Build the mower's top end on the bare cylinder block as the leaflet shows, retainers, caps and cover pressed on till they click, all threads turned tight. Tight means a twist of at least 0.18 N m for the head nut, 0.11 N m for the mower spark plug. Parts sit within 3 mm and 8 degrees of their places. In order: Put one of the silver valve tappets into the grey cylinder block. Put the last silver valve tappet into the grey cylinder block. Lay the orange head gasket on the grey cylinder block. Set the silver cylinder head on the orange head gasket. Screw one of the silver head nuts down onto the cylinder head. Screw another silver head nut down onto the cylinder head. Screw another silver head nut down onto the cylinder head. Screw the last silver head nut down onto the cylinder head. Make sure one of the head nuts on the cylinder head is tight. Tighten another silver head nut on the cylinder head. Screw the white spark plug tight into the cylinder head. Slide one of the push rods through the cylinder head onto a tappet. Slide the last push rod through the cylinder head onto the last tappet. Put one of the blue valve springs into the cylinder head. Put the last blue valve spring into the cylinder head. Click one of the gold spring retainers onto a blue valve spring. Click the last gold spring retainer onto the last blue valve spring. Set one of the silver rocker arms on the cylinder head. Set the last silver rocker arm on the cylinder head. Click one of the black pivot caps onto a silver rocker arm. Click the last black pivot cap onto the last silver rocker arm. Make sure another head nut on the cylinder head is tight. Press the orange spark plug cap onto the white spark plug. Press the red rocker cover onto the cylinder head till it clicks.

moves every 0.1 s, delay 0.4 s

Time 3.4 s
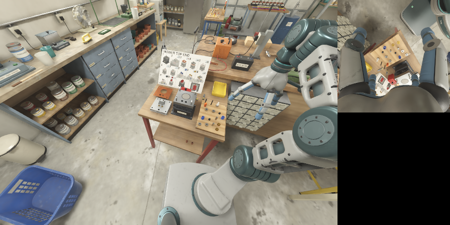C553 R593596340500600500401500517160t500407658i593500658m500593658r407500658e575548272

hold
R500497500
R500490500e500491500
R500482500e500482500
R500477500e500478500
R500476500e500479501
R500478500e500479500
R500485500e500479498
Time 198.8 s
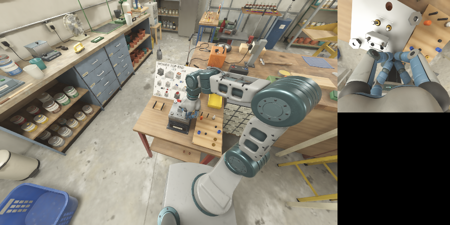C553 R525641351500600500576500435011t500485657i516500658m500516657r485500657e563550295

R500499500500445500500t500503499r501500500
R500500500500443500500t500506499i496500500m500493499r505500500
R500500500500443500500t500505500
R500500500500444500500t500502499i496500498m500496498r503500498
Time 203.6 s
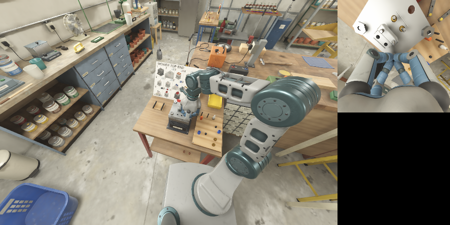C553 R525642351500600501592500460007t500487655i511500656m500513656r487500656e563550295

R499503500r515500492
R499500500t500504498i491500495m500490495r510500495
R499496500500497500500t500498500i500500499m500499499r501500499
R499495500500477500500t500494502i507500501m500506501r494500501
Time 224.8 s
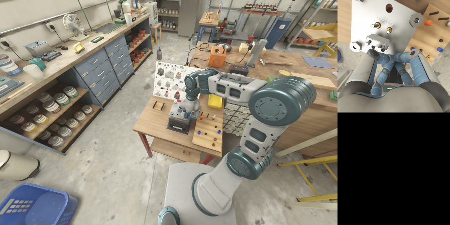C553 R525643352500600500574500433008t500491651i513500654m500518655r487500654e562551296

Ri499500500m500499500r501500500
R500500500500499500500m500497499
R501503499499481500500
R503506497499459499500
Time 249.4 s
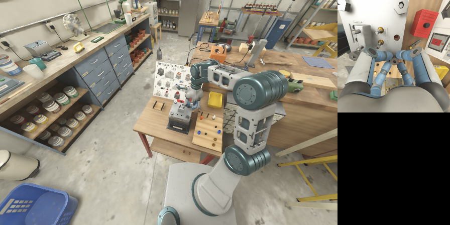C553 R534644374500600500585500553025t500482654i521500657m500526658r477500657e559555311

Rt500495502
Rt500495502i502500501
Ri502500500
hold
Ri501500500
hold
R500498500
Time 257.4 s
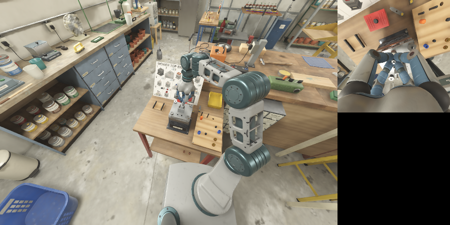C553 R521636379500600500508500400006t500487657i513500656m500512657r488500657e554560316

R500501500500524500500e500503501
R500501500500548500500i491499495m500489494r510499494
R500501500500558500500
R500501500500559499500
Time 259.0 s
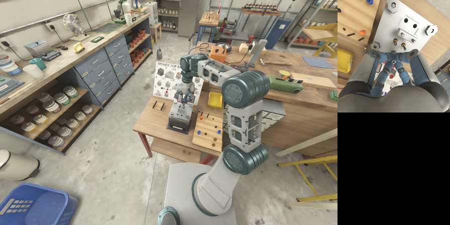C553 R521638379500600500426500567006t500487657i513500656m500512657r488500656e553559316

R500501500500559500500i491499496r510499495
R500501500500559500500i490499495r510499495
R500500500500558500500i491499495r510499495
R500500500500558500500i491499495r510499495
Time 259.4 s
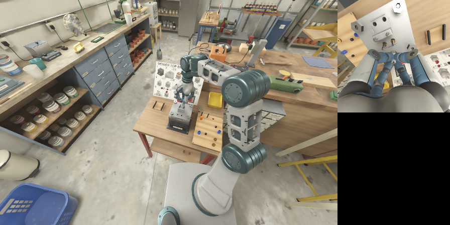C553 R521638379500600500503500600006t500487657i513500656m500512657r488500656e553558316

R500501500500558500500i490499495r510499495e501501500
R500501500500558500500i491499495r510499495
R500500500500558501500i491499496r510499495
R500500500500559500500i491499495r510499495
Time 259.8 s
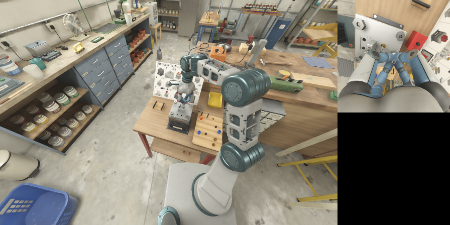C553 R521638379500600500578500562006t500487657i513500656m500512657r488500656e552557316

R500500500501559500500i491498495r510498495
R500500500500554500500i490498495r510498495
R500500500500534500500i491498496r510498495
R500500500500513500500i491498495r510498495
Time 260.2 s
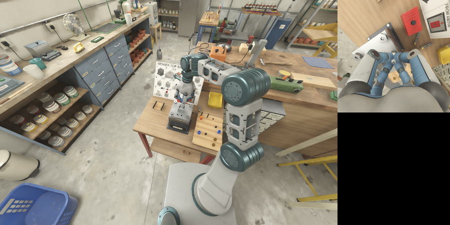C553 R521638379500600500598500481006t500487657i513500656m500512657r488500656e553557316

Ri491498495r510498495
Ri490498495r510498495
Rt500505498i493499497m500492496r507499496
Rt500502499i498500499m500497499r503500499
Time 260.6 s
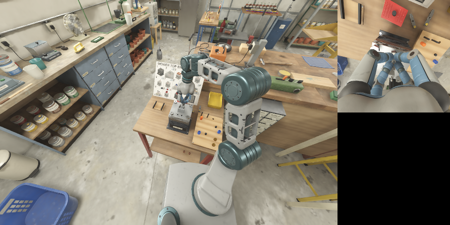C553 R521638379500600500568500427006t500487657i513500656m500512657r488500656e552556316

Rt500499500i501500500m500501500r499500500
Rt500497500i503500500m500503500r497500500
R500501500t500496500i504500500m500504500r496500500
hold
Rt500497500m500504500r497500500
Ri502500500m500504500r497500500
R500500500500496500500t500498500i502500501r497500501
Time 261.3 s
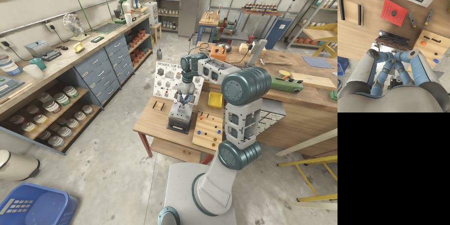C553 R521638379500600500568500427011t500485657i515500656m500514657r486500657e552556316

R500499500500477500500
R500497501500456500500
R500496501500445500500e502504501
R500497500500443500500i501500500e503504500
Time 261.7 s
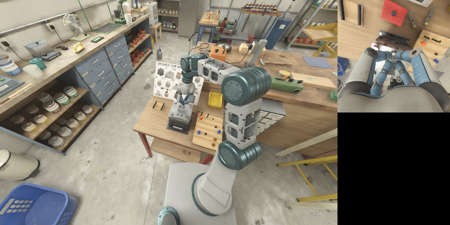C553 R521638379500600500569500427018t500481657i518500656m500519657r482500657e552556316

R500498499500443500500
R500499500500443500500
R500500500500443500500
R501500500500444500500
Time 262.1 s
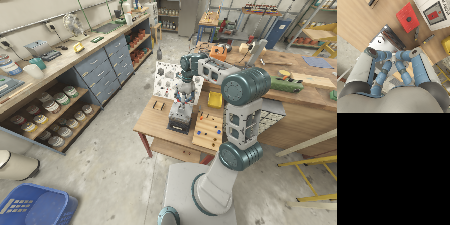C553 R521637379500600500599500483021t500480657i519500657m500520657r480500657e552556316

R500500500500444500500
R500500500500443500500
R500500500500443500500e502504500
R500499500500443500500
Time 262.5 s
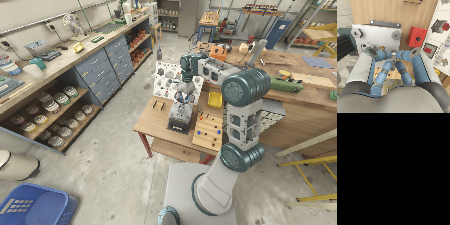C553 R521637379500600500578500562021t500480657i520500657m500520657r480500657e553557316

R500500500500444500500
R499500500500444500500
R500500500500443500500
R501500500500443500500
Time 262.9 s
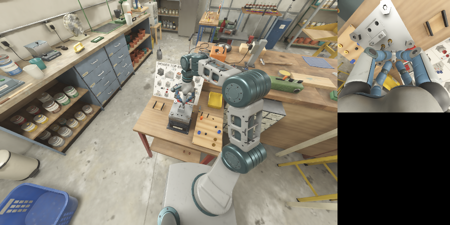C553 R521636379500600500506500600021t500480657i520500657m500520657r480500657e553558316

R500500500500443500500
R500500500500443500500
R500499500500443500500e502505500
R500499500500444500500
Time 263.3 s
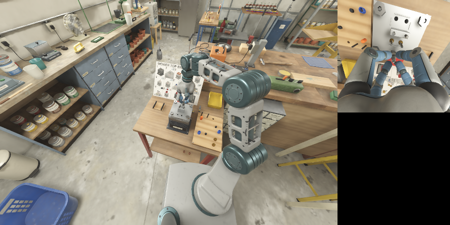C553 R521636379500600500429500571021t500480657i520500657m500520657r480500657e553558316

R500501500500444500500
R499503500501443500500
R500503500501443500500
R501502499500447500500t500504500i495500500m500495500r505500500
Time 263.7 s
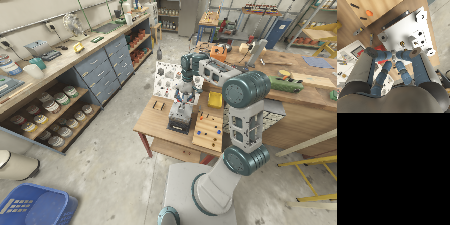C553 R521636379500600500400500494021t500480657i520500657m500520657r480500657e554559316

R500502500500467500500
R499501500500488500500t500504500m500495500r505500500
R500500500t500504500i495500500m500495500r505500500
Rt500504500i495500500m500495500r505500500
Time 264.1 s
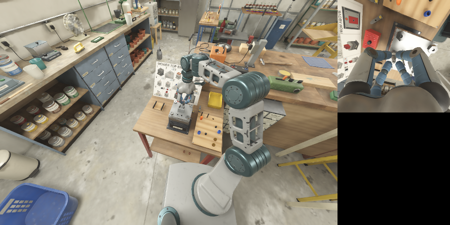C553 R521637379500600500437500422021t500480657i520500657m500520657r480500658e554560316

Rt500504500i495500500m500495500r505500500
Rt500501499i498500498m500497498r503500498
Rt500503498i493500496m500493496r508500496
Rt500506496i488500493m500488493r512500493
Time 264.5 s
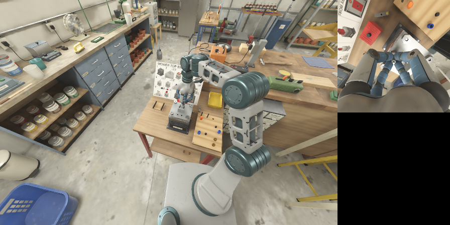C553 R521637379500600500454500411009t500486657i515500658m500514658r486500658e554560316

Rt500507496m500487493r513500493
R500500500500504500500m500488493
R500500500500523500500
R500500500500544500500
R500499500500554499500t500506497e499500499
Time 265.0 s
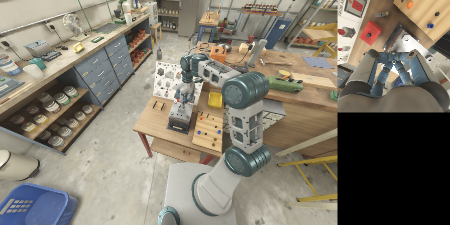C553 R521638379500600500453500411007t500487657i513500657m500513658r488500658e554560316

R500499500500557499500
R500499500500557500500
R500500500500557500500
R500500500500557500500
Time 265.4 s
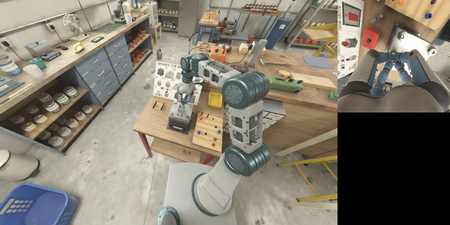C553 R521638379500600500427500432006t500487656i513500657m500512657r488500658e554560316

R500499499500557500500
R500499499500557500500e501501499
R500500499500557500500
R500500499500556500500
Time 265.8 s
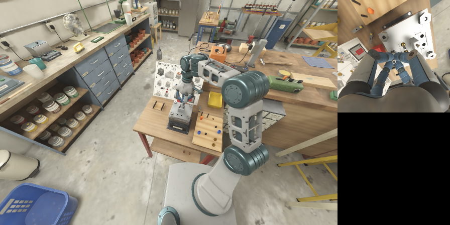C553 R521638379500600500400500509006t500487656i513500657m500512657r488500658e553559316

R500500500500556500500
R500499500500557500500
R500499500500557501500
R500500500500557501500
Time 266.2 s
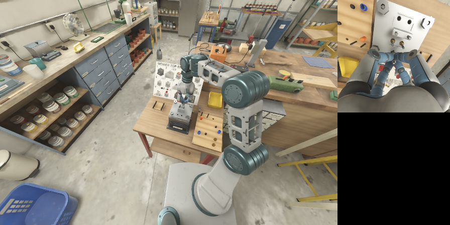C553 R521638379500600500440500580006t500487656i513500657m500512657r488500658e553559316

R500500500500557500500e501501500
R499499500500557500500
R500499500500557500500
R499500500500557500500
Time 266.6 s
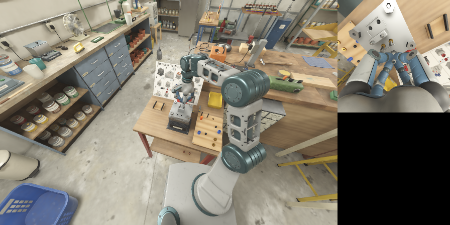C553 R521638379500600500520500598006t500487656i513500657m500512657r488500658e553558316

R499500500500556500500
R500499500500556500500
R500499500500557500500
R500500500501557500500e500500499
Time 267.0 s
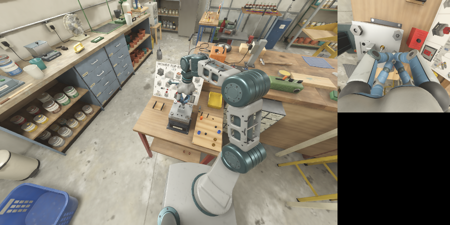C553 R521638379500600500586500550006t500487656i513500657m500512657r488500658e553558316

R500500500500553500500
R500499500500534500500
hold
hold
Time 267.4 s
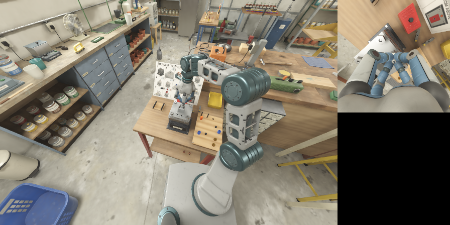C553 R521638379500600500595500469006t500487656i513500657m500512657r488500658e552557316

R500500501500500500500
hold
Rt500504498i491500495m500492496r510500495
Rt500501500i497500499m500497499r503500499
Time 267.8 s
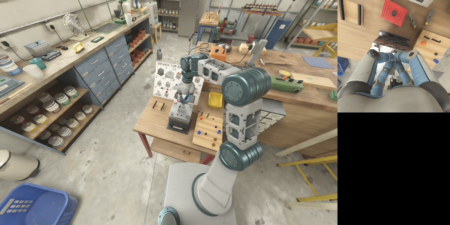C553 R521638379500600500568500427006t500487656i513500657m500512657r488500658e552556316

Rt500499500i501500500m500501500r499500500
Rt500497500i503500500m500503500r497500500
R500500500t500495500i505500500m500505500r495500500
hold
Rt500498500i504500500m500503500r495500500
Rt500499500m500502500
R500500500500496500500t500499500m500502500r498500499
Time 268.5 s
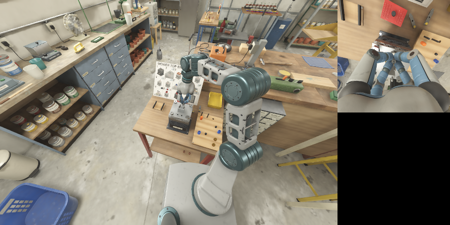C553 R521638379500600500568500427011t500485657i515500657m500515657r485500658e552557316

R500499500500477500500
R500497500500456500500t500499501
R500497500500445500500
R500497500500443500500
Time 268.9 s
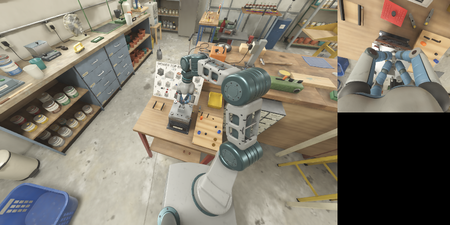C553 R521638379500600500569500427018t500482657i519500657m500519657r480500658e552557316

R500498500500443500500
R501499500500443500500
R501500500500443500500e503504500
R500500500500444500500
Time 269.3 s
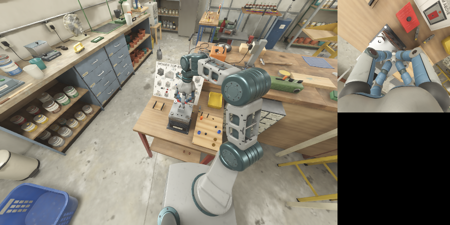C553 R521637379500600500599500483020t500480658i520500657m500520658r480500657e552557316

R500500500500444500500
R500500500500443500500
R500500500500443500500
R500500500500443500500
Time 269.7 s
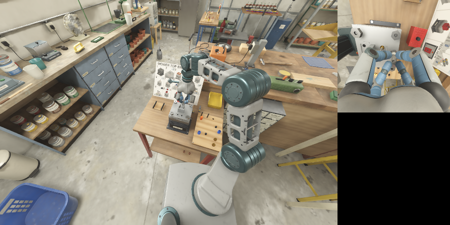C553 R521636379500600500578500562020t500480658i520500657m500520658r480500657e553557316

R500500500500443500500
R500500500500443500500e501504501
R500500500500444500500
R500500500500444500500
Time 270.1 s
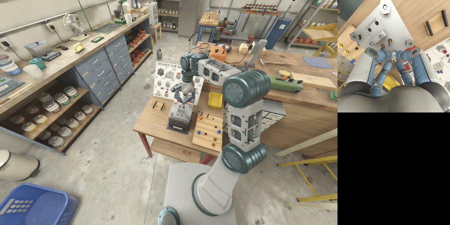C553 R521636379500600500506500600020t500480658i520500657m500520658r480500657e553558316

R499500500500443500500
R500500500500443500500
R500500500500443500500
R500500500500443500500
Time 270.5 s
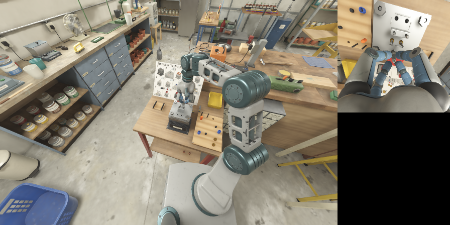C553 R521636379500600500430500571020t500480658i520500657m500520658r480500657e553559316

R500501499500443500500
R500502499501444500500e501503499
R500503500501444500500
R500503500500447500500t500506500i495500500m500495500r504500500
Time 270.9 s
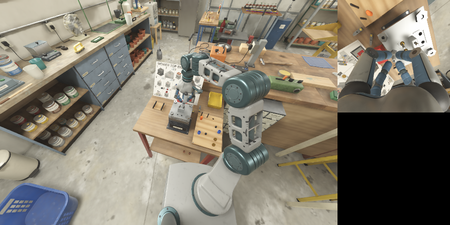C553 R521636379499600500400499494020t500480658i520500657m500520658r480500657e554559316

R500502500500466500500
Rt500506500m500495500r504500500
Rt500506500i495500500m500495500r504500500
Rt500502499i495500500m500495500r504500500
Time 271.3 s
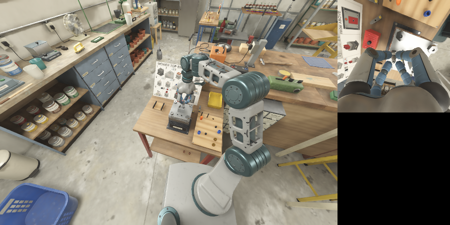C553 R521637379500600500437500422020t500480658i519500657m500520658r480500657e554560316

Rt500500499i495500500m500497500r504500500
Ri500500499m500500499r505500500
Rt500506498i496500497m500495497r503500498
Rt500509497i491500495m500490495r507500496
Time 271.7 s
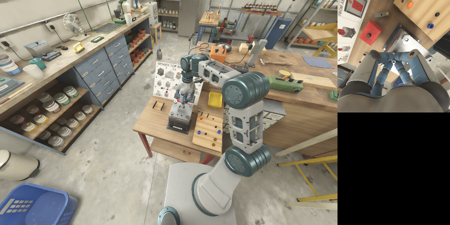C553 R521638379500600500454500411008t500487659i514500658m500514658r485500657e554560316

Ri490500495r507500495
R500500500500503500500
R500500500500523500500
R500500500500544500500
R500500500500555500500m500490495r508500496e500501500
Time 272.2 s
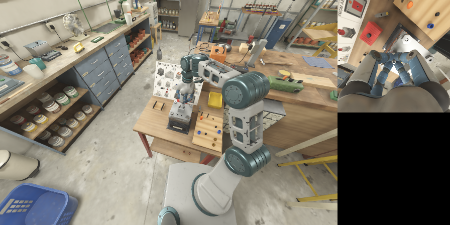C553 R521638379500600500453500412006t500488658i513500657m500513658r487500657e554560316

R500500500500557500500t500508496i489500495m500488494r509500495
R500500500500557500500t500509495i488500494m500487493r510500494
R499500500500557500500r511500494
R499500500500557500500
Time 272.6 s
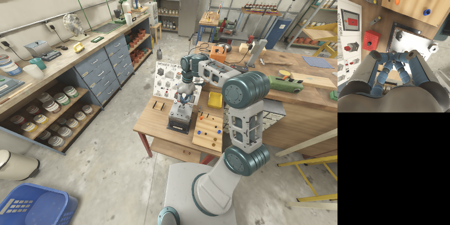C553 R521638379500600500421500439006t500488658i513500657m500513658r487500657e554560316

R500500500500557500500
R500500500499557500500
R500500500500557500500e501502500
R500500500500556500500
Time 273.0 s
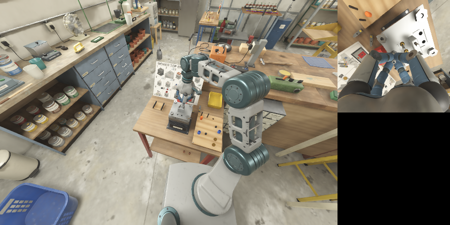C553 R521638379500600500402500519006t500488658i512500657m500513658r487500657e553559316

R500500500500556500500
R500500501500557500500
R500500500500557500500
R500500500500557501500
